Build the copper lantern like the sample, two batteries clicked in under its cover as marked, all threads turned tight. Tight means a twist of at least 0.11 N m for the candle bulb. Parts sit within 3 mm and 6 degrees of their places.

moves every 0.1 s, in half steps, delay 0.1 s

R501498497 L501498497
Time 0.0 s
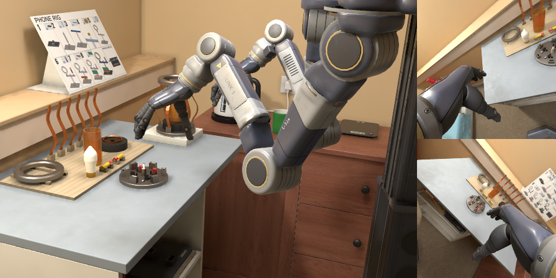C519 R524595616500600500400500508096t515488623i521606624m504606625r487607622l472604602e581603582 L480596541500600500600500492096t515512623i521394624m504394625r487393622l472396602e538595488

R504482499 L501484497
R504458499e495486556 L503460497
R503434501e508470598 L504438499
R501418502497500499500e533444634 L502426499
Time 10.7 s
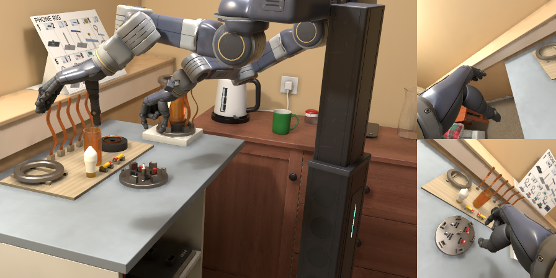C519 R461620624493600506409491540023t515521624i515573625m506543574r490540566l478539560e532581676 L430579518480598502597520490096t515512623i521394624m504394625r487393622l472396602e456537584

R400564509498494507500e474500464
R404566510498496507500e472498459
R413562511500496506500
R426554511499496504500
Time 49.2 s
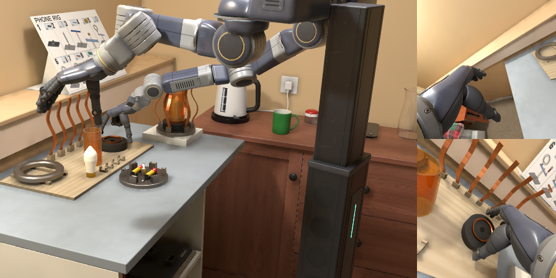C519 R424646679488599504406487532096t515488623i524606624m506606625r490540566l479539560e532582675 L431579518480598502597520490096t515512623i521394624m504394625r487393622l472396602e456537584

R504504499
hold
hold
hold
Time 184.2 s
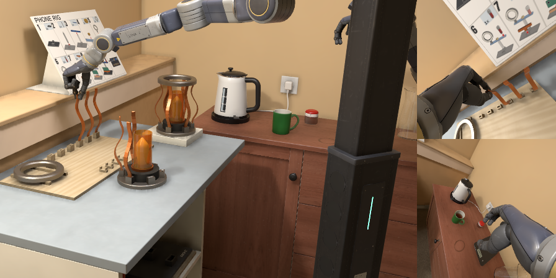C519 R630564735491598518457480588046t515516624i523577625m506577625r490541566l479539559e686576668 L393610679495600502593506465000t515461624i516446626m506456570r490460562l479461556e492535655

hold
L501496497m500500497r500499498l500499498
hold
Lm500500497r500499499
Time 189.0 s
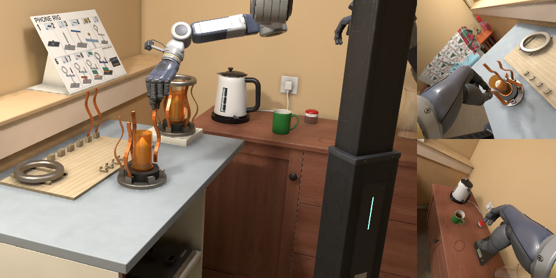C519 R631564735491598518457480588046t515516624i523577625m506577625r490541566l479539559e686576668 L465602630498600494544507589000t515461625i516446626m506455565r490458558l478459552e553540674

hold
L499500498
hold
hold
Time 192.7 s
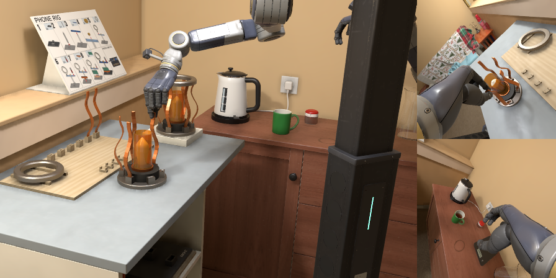C519 R631564735491598518457480588046t515516624i523577625m506577625r490541566l479539559e686576669 L463609630498600494544507589000t515461625i516446626m506455565r490458557l478459552e552544674

L499502498
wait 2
L499502496
hold
Lt501493498i501506498
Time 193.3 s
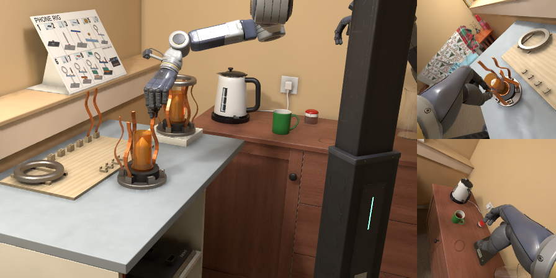C519 R631564735491598518457480588046t515516624i523577625m506577625r490541566l479539559e686576669 L463609630498600494544507589000t515460625i516446626m506455565r490458557l478459552e552544674

Lt500498499i500502499
L499500498t500501500i500499500
Lt500502500i500498500
L499498496t500503500i499497500
Lt500504500i499496500
L499496496t500508500i499492500m500500502r500501504l500500502
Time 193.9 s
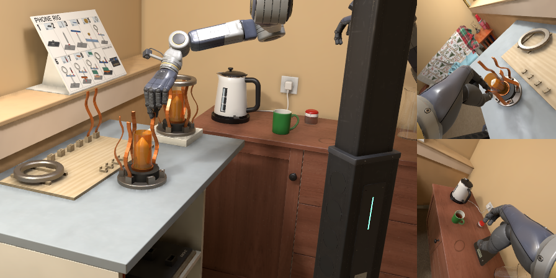C519 R631564735491598518457480588046t515516624i523577625m506577625r490541566l479539559e686576669 L463609630498600494544507589000t515463625i516444626m506455565r490458557l478459552e552544674

L499490498t500506500m500501507l501503503
L501482497l501502504
L501478497m500499504r500500502l500501502
L499478498m500500502r500500502l500500502
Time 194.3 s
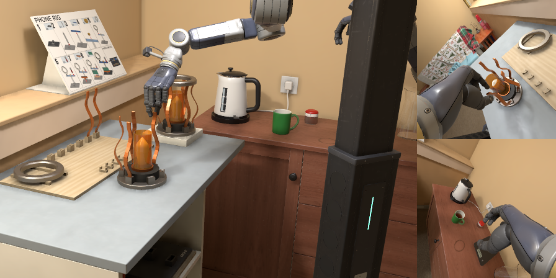C519 R631564735491598518457480588046t515516624i523577625m506577625r490541566l479539559e686576669 L463607630498600494544507589008t515470625i515437626m506456570r490459561l479461555e552543674

Lm500500502r500500502
L499496496i500501499m500501503r500500502l501500502
Lm500500502r500500502
Lm500500501r500500502l500500502
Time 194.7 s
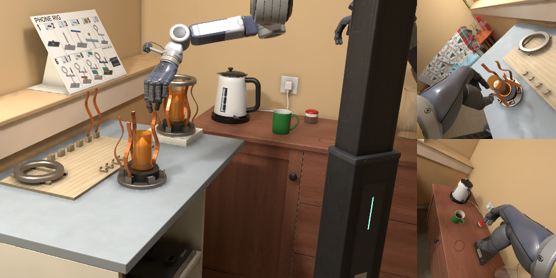C519 R631564735491598518457480588046t515516624i523577625m506577625r490541566l479539559e686576669 L463604630498600494544507589009t515470625i515436626m506456573r490459563l478461557e552541674

L498500501501502502500t500504500i500496500
L482498516501512502500i500495500r500501501l500500501e498496501
L465494536498524501500r500501501e492494502
L447490557496536501500e488498502
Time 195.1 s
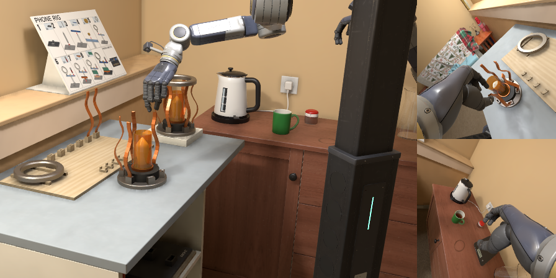C519 R631564735491598518457480588046t515516624i523577625m506577625r490541566l479539559e686576668 L462604632497600494548507588012t515473625i515434625m506456574r490459565l478461559e552541674

L433490572494546502500e482500502
L426494578496552501500e472498503
L425498579499554503500e468494504
L424500577500556500500e456482506
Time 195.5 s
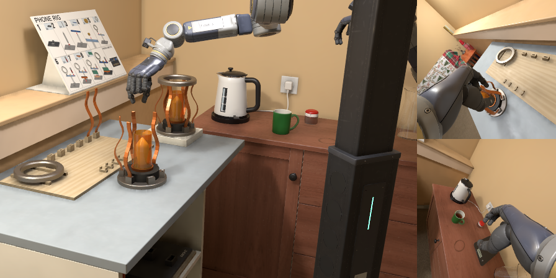C519 R631564735491598518457480588046t515516624i523577625m506577625r490541566l479539559e686576668 L448602647494599492574510567014t515474625i515432625m506456574r490460566l478461559e548540675

L421502576501558497500e437472506
L419504574501560496500e427466502
L419502574501558496500e419462497
L418498573503556497500
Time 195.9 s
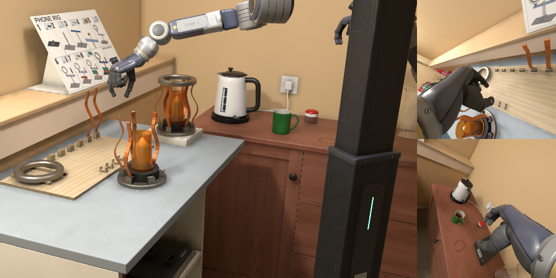C519 R631564735491598518457480588046t515516624i523577625m506577625r490541566l479539559e686576668 L430603664493600494595508529014t515474625i515432625m506456574r490460566l478461559e535535675

L416494571506552498500
L415494567506548500500e402484469
L420498564504546501500e400492459
L434500555504538501500e412500455
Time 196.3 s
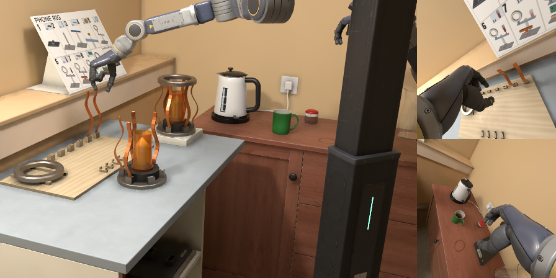C519 R631564735491598518457480588046t515516624i523577625m506577625r490541566l479539559e686576668 L411602681494600498599506489015t515474625i515432625m506456574r490460566l478461559e514529671

L446500542504528501500e426512454
L465502528504520499500
L480502517504512499500
L492500507503506501500
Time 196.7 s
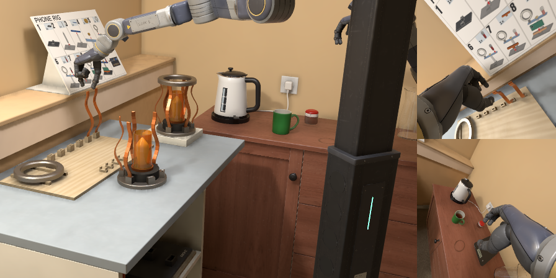C519 R630564735491598518457480588046t515516624i523577625m506577625r490541566l479539559e686576668 L399603691494600501594506467015t515474625i515432625m506456574r490460566l478461559e498530661

hold
L504500499502500499500
hold
hold
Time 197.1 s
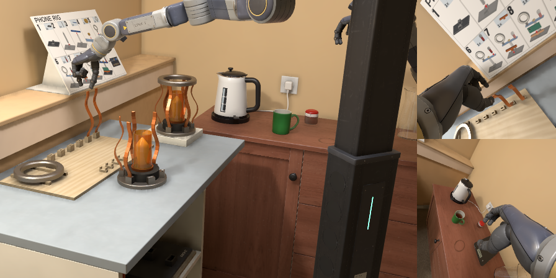C519 R630564735491598518457480588046t515516624i523577625m506577625r490541566l479539559e686576668 L398603692494600502593506464015t515474625i515432625m506456574r490460566l478461559e496531659

hold
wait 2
L505496496
hold
hold
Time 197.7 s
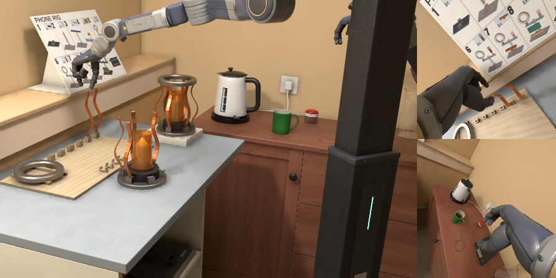C519 R630564735491598518457480588046t515516624i523577625m506577625r490541566l479539559e686576668 L398603692494600503593506465015t515474625i515432625m506456574r490460566l478461559e496531660

hold
L503514497t500493500i500504500
L503528495
L501532496
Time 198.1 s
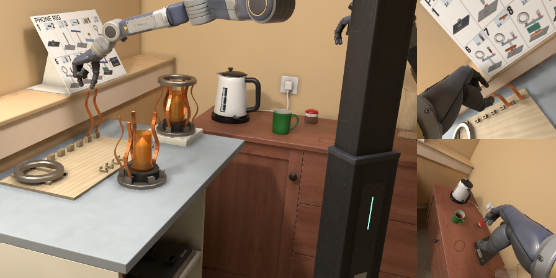C519 R630564735491598518457480588046t515516624i523577625m506577625r490541566l479539559e686576668 L398604692494600503593506464013t515473625i515433625m506456574r490460566l478461559e496532660

L501526496t500495500i500504500
L503516495t500495500i500504500
Lt500495500i500504500
L502498499t500495500i500504500
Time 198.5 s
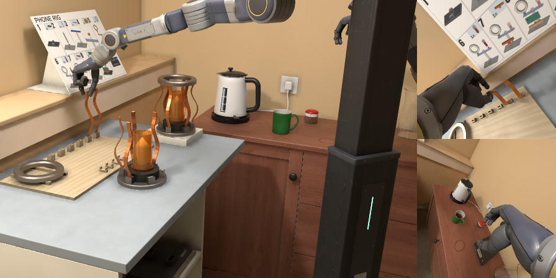C519 R630564735491598518457480588046t515516624i523577625m506577625r490541566l479539559e686576668 L398610692494600502593506464003t515465625i516438625m506456574r490460566l478461559e495536658

Lt500495500i500504500
L503498497500498500500t500495500i501504500
Li501505500
Lt500497499i500501500
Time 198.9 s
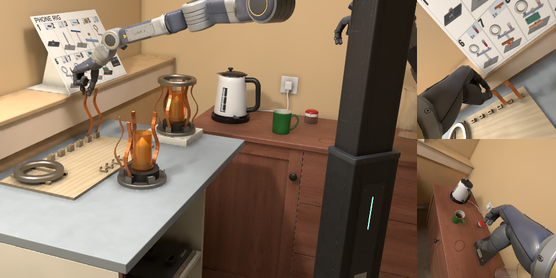C519 R630564735491598518457480588046t515516624i523577625m506577625r490541566l479539559e686576668 L398610692494600503593506465000t515460625i516442626m506456574r490460566l478461559e495536658

Lt501493497i501505498m500500498r500500499l501500499
Lt501492497i501507497m500500497r500500497l501500497
Lt501492497i501508497m500500497
L501496497m500500497r500500497
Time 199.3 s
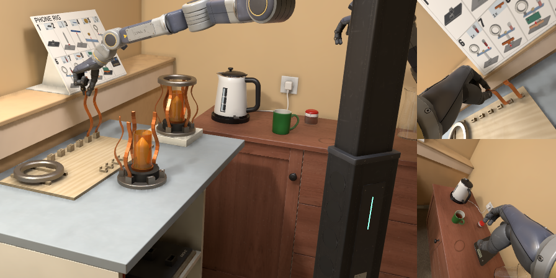C519 R630564735491598518457480588046t515516624i523577625m506577625r490541566l479539559e686576668 L398610692494600502594506465000t515458624i516443625m506456572r490460565l479461558e496536658

L501482497m500500497r500500497l500500498
L501466497i501507498m500500497l500500498
L503460497m500500497r500500497l500499498
L503464497
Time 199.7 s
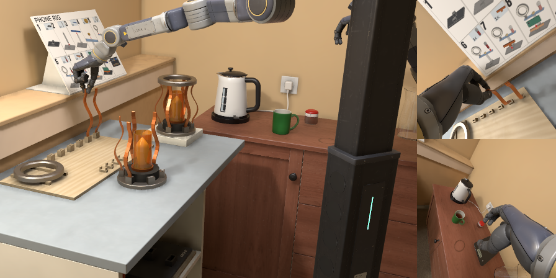C519 R630564735491598518457480588046t515516624i523577625m506577625r490541566l479539559e686576668 L398607692494600502594506465000t515458624i516443625m506456569r490460561l479461555e496534659

L503478497m500500497r500499498l500499498
hold
hold
Lm500500499r500499499l500499499
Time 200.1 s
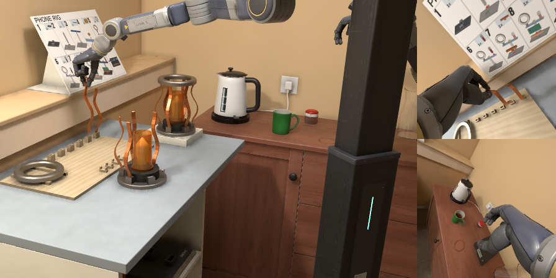C519 R631564735491598518457480588046t515516624i523577625m506577625r490541566l479539559e686576668 L398602692494600502594506465000t515458624i516443625m507456566r490459559l478460553e497531660

hold
L506496494500502500500
L513494489e507482508
L524492482500502500500
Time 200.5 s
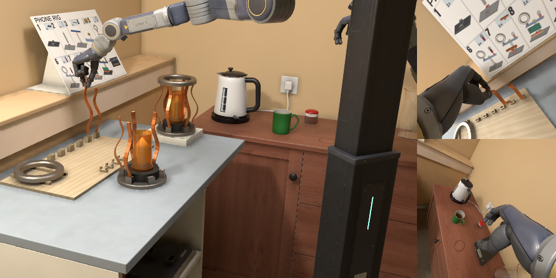C519 R630564735491598518457480588046t515516624i523577625m506577625r490541566l479539559e686576668 L399602691494600502593506465000t515458624i516443625m507456565r490458558l478459552e498531661

L534490474500504500500
L543488465500506500500
L556490459500508500500
L564492452500510500500
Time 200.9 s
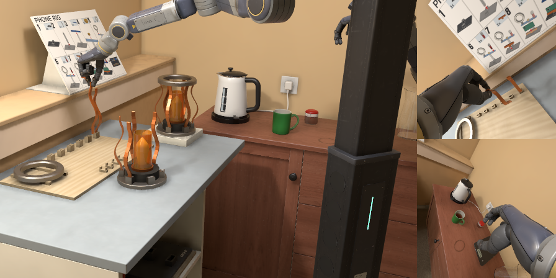C519 R630564735491598518457480588046t515516624i523577625m506577625r490541566l479539559e686576668 L405600686494600503592506462000t515458624i516443625m507456565r490458558l478459552e503522665

L569496446500510500500e531450513
L574502443500512500500e531462511
L579504439499512498500e536478514
L585506437499514498500e538490515
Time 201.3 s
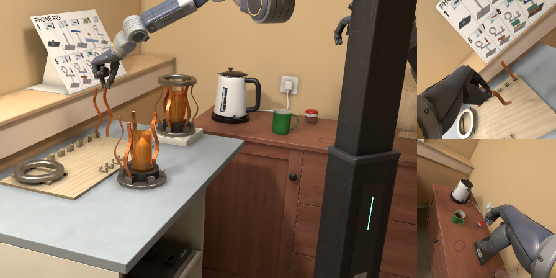C519 R631564735491598518457480588046t515516624i523577625m506577625r490541566l479539559e686576668 L420599676494600504589507455000t515458624i516443625m507456565r490458558l478459552e511511669

L589506436500516500500e536498514
L593502436499520498500e536504514
L595498436499522498500e528504510
L594494434499522498500e518502505
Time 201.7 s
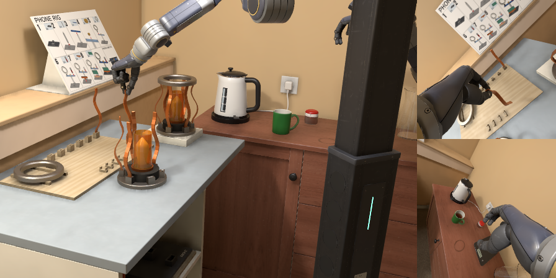C519 R631564735491598518457480588046t515516624i523577625m506577625r490541566l479539559e686576668 L440600663495600505583507445000t515458624i516443625m507456565r490458558l478459552e520510673

L594490432499522498500e511504503
L588488428499524496500e499504503
L577486420499524496500e475514495
L558486412499522498500e450526487
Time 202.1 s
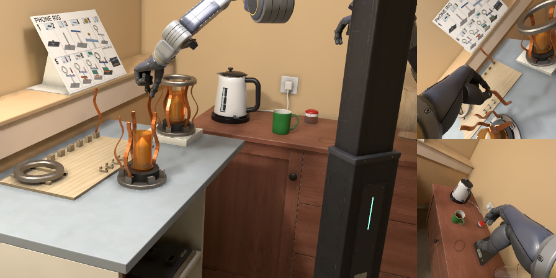C519 R631564735491598518457480588046t515516624i523577625m506577625r490541566l479539559e686576668 L461598648496600505573506432000t515458624i516443625m507456565r490458558l478459552e523511674

L540486403499520498500e422534473
L517488396499518496500e400540459
L497494394497514499500e394548444
L484502398497512499500e401548433
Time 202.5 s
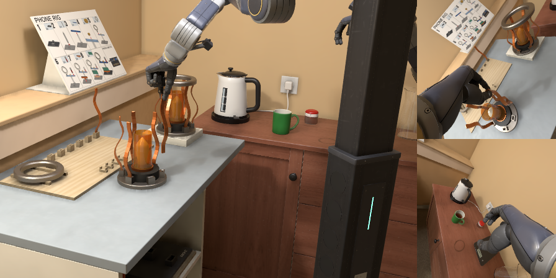C519 R631564735491598518457480588046t515516624i523577625m506577625r490541566l479539559e686576668 L471595628496600504561506421000t515458624i516443625m507456565r490458558l478459552e508518668

L477510409499510498500e412540430
L476518426500506500500
L480524444
L488526464498502501500
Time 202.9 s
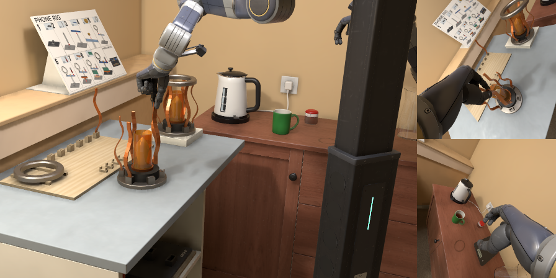C519 R630564735491598518457480588046t515516624i523577625m506577625r490541566l479539559e686576668 L466597609496600504556505417000t515458624i516443625m507456565r490458558l478459552e489527653

L493524479
L497516490
L501510496501500502500t501494498i502508497r500499499
L502506499
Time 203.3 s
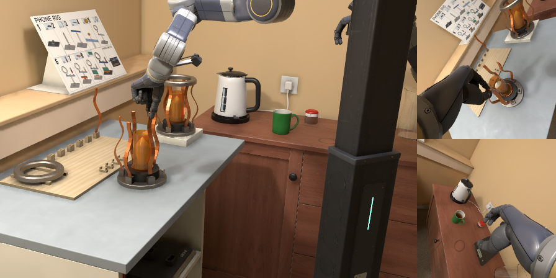C519 R630564735491598518457480588046t515516624i523577625m506577625r490541566l479539559e686576668 L464602603496600503555505416000t515458624i516443625m507456565r490458558l478459552e485532648

hold
hold
L501498497
hold
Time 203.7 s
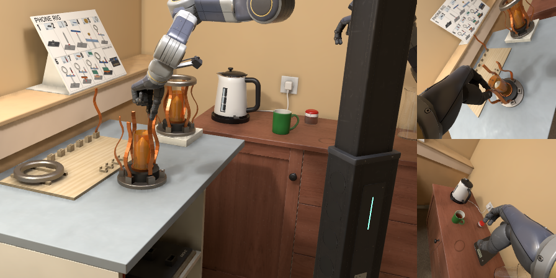C519 R630564735491598518457480588046t515516624i523577625m506577625r490541566l479539559e686576668 L464603603496600503555505416000t515459624i517444625m507456565r490458557l478459552e485533648

hold
hold
hold
hold
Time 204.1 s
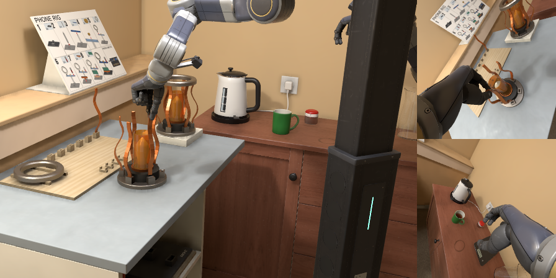C519 R630564735491598518457480588046t515516624i523577625m506577625r490541566l479539559e686576668 L464603603496600503555505416000t515459624i517444625m507456565r490458557l478459552e485533648

L500500500
hold
hold
hold
hold
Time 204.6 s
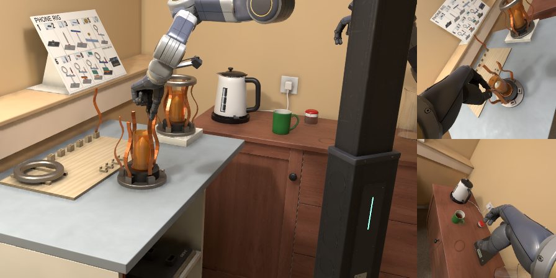C519 R630564735491598518457480588046t515516624i523577625m506577625r490541566l479539559e686576668 L464603604496600503555505416000t515459624i517444625m507456565r490458557l478459552e485533648

hold
hold
hold
L503500497
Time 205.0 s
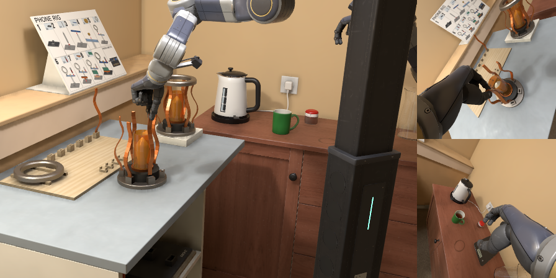C519 R630564735491598518457480588046t515516624i523577625m506577625r490541566l479539559e686576668 L464603604496600503555505416000t515459624i517444625m507456565r490458557l478459552e485533648

L503500495t502492498i500507498
L504500492
hold
L504500494
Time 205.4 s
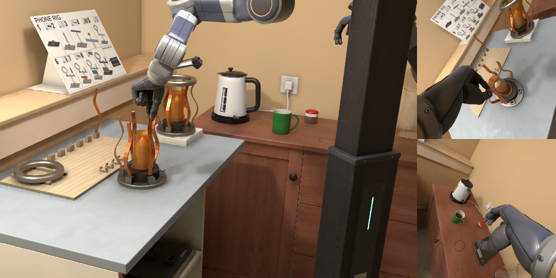C519 R630564735491598518457480588046t515516624i523577625m506577625r490541566l479539559e686576668 L464603603496600504555505416000t516458625i516444625m507456565r490458557l478459552e485533647

hold
L503500495
hold
hold
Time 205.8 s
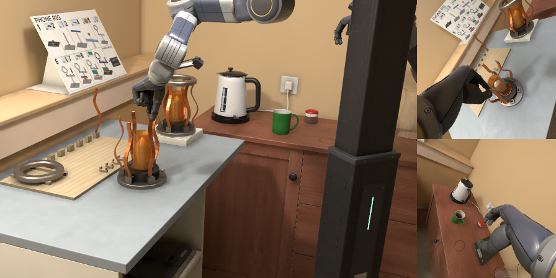C519 R630564735491598518457480588046t515516624i523577625m506577625r490541566l479539559e686576668 L465603602496600504555505416000t516458625i516443625m507456565r490458557l478459552e484534647

hold
hold
hold
hold
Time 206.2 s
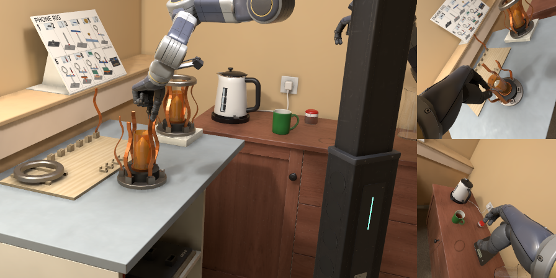C519 R630564735491598518457480588046t515516624i523577625m506577625r490541566l479539559e686576668 L465603602496600503555505416000t516458625i516443625m507456565r490458557l478459552e484534647

hold
hold
L503500497
hold
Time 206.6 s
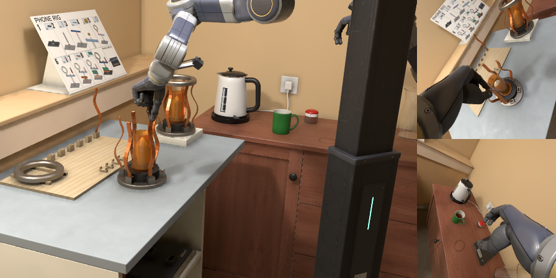C519 R630564735491598518457480588046t515516624i523577625m506577625r490541566l479539559e686576668 L465603602496600503555505416000t516458625i516443625m507456565r490458557l478459552e484534647

L503500497
L504498499
L504498499
hold
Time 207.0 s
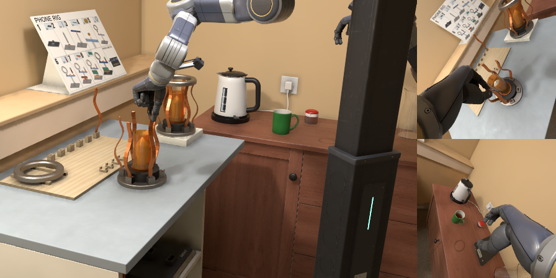C519 R630564735491598518457480588046t515516624i523577625m506577625r490541566l479539559e686576668 L465603602496600503555505416000t516458625i516443625m507456565r490458557l478459552e484534647

L503500497
hold
hold
hold
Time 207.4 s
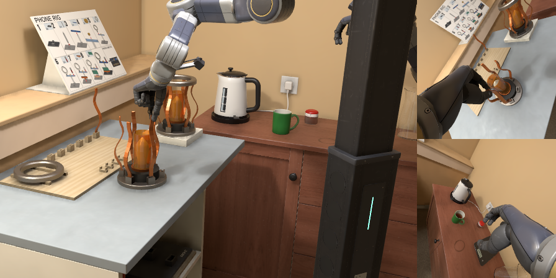C519 R630564735491598518457480588046t515516624i523577625m506577625r490541566l479539559e686576668 L466603602496600503555505416000t516458625i516443625m507456565r490458557l478459552e484534647

hold
hold
hold
hold
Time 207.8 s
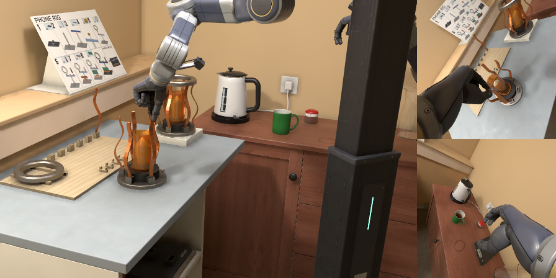C519 R630564735491598518457480588046t515516624i523577625m506577625r490541566l479539559e686576668 L466603602496600503555505416000t516458625i516443625m507456565r490458557l478459552e484534647

Lt500493498
hold
hold
L499498498
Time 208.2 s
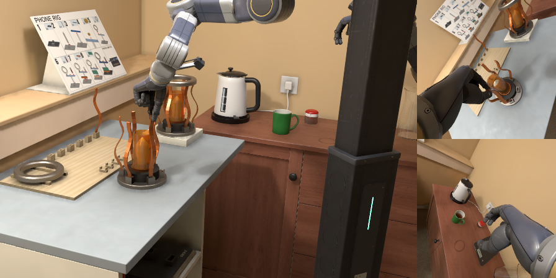C519 R630564735491598518457480588046t515516624i523577625m506577625r490541566l479539559e686576668 L466603602496600503555505416000t515458625i516444625m507456565r490458557l478459552e484534647

hold
hold
hold
hold
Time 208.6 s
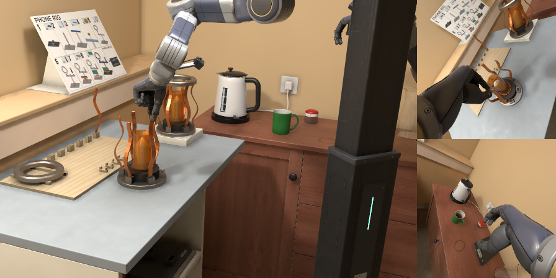C519 R630564735491598518457480588046t515516624i523577625m506577625r490541566l479539559e686576668 L466603602496600503555505416000t515458625i516444625m507456565r490458557l478459552e484534647

hold
hold
hold
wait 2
L502500499e500496500
